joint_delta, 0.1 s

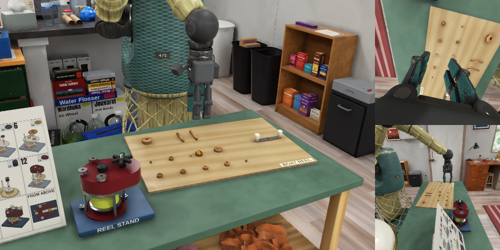R joints 139 -8 31 88 -18 -54 117, 753 117 213, 0 -1 -100, -98 -21 0, 45. Torso joints 550. Camera 1755 49 631, -91 3 -42, 3 100 2

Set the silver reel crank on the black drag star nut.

R503486539525477516479500
